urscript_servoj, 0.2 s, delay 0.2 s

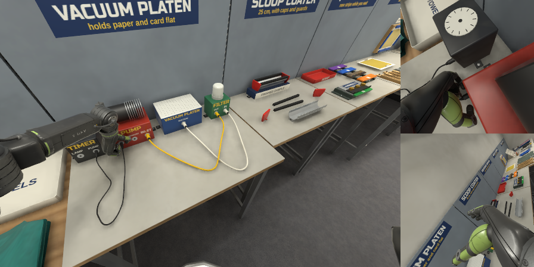R joints 111 52 -55 116 -128 92 -42, 498 -209 1430, 80 56 -19, 57 -82 -3, 96, tips 15 -12 123, 21 106 124, 4 106 125, -13 107 122, -28 104 102. L joints 82 32 -100 60 -101 73 -32, 631 273 851, 36 -40 -84, 29 -81 51, 26, tips 17 -19 106, 16 -75 108, 7 -44 73, -10 -41 64, -22 -39 57. Torso joints 430. Base. Camera 105 -11 1403, 71 -9 -69, -13 -99 0
servoj([1.9362, 0.9022, -0.9618, 2.0226, -2.2365, 1.6048, -0.7325]) # right
rq_move(0) # right
set_thumb([0.015, -0.012, 0.123]) # right
set_index([0.021, 0.106, 0.124]) # right
set_middle([0.004, 0.106, 0.125]) # right
set_ring([-0.013, 0.107, 0.122]) # right
set_little([-0.028, 0.104, 0.102]) # right
servoj([1.4303, 0.5641, -1.7430, 1.0391, -1.7661, 1.2793, -0.5661]) # left
rq_move(187) # left
set_thumb([0.017, -0.019, 0.106]) # left
set_index([0.016, -0.075, 0.108]) # left
set_middle([0.007, -0.044, 0.073]) # left
set_ring([-0.010, -0.041, 0.064]) # left
set_little([-0.022, -0.039, 0.057]) # left
set_torso([0.430])
set_base([0.000, 0.000, 0.0000])

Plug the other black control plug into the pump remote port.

servoj([1.9369, 0.9023, -0.9613, 2.0238, -2.2359, 1.6060, -0.7321]) # right
servoj([1.4646, 0.6351, -1.7542, 1.1829, -1.7942, 1.3060, -0.5020]) # left
rq_move(188) # left
set_index([0.017, -0.075, 0.107]) # left
set_middle([0.007, -0.043, 0.074]) # left
set_ring([-0.010, -0.040, 0.066]) # left
set_little([-0.021, -0.039, 0.060]) # left
set_base([0.000, 0.000, -0.0001])
